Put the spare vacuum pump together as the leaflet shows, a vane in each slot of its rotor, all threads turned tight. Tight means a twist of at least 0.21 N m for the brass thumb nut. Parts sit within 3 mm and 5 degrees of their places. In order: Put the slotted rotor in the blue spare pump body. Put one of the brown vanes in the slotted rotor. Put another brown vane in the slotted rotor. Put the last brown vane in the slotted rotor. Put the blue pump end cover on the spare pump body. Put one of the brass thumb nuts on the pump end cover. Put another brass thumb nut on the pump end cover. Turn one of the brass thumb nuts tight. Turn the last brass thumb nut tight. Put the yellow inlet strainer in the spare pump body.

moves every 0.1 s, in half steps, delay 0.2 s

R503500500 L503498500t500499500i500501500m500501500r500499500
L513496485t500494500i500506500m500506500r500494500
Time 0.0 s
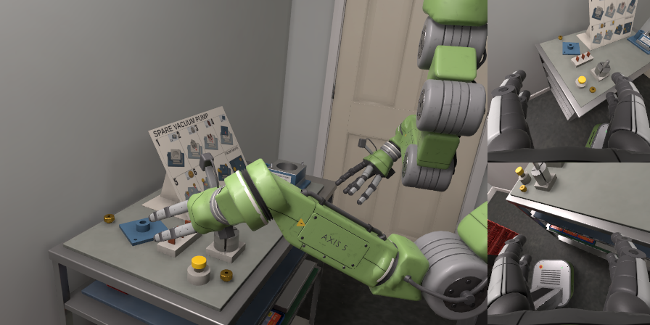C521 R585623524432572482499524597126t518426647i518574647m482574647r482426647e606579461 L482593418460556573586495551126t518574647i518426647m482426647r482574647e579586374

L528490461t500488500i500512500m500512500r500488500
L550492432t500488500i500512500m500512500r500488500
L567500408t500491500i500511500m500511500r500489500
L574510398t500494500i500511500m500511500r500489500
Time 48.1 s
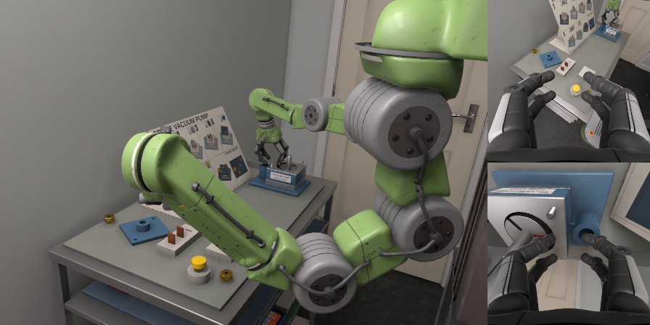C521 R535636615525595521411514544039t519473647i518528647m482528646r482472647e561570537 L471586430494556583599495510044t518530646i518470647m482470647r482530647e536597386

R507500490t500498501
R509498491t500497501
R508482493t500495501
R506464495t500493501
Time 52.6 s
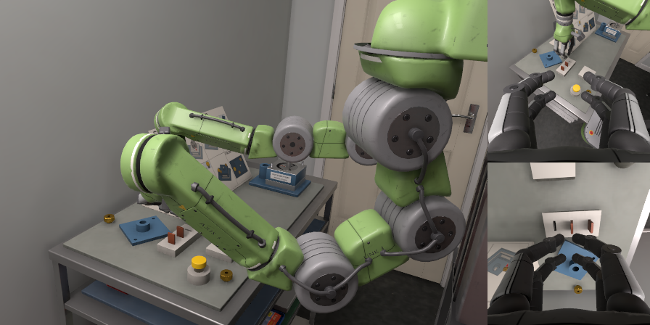C521 R459634499501600501455501411010t518487646i518513647m482513646r482487646e534574486 L470586430494555583599495510044t518530646i518470647m482470647r482530647e536596386

hold
hold
hold
hold
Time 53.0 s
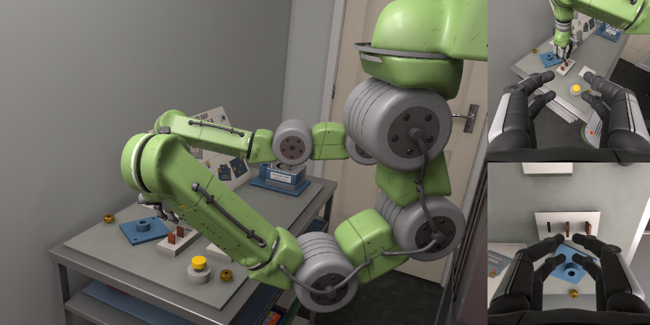C521 R459637499500600500455500410010t518487646i518513647m482513646r482487646e535576486 L470586430494556583599495510044t518530646i518470647m482470647r482530647e536596386

R503498502
R505500504
hold
R503498502
hold
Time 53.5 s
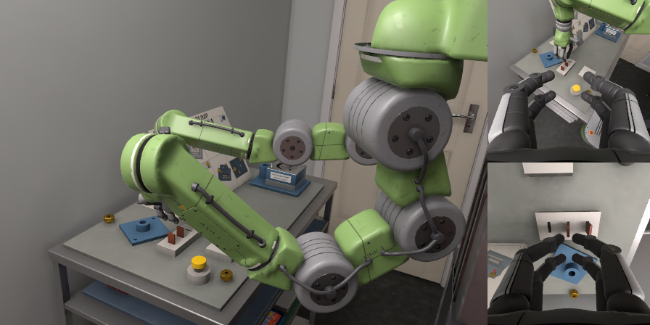C521 R459637499500600500455500410010t518487646i518513647m482513646r482487646e535576487 L470586430494555583599495510044t518530646i518470647m482470647r482530647e536596386

hold
R503510500
R503522500
R503526500
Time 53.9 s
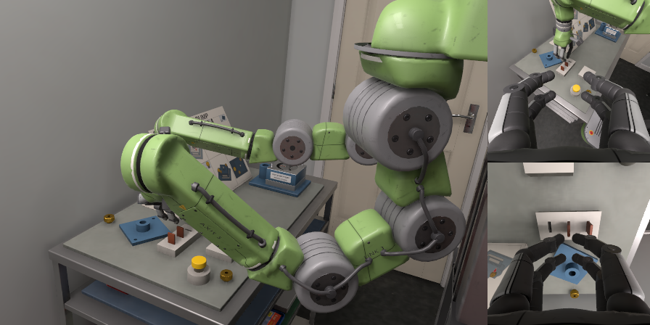C521 R459639499500600500455500411010t518487646i518513647m482513646r482487646e535576487 L470586430494555583599495510044t518530646i518470647m482470647r482530647e536596386

R502524501
R504522501
R504518501t500502500i500497500m500498500r500502500
R504510501t500505500i500495500m500496500r500504500
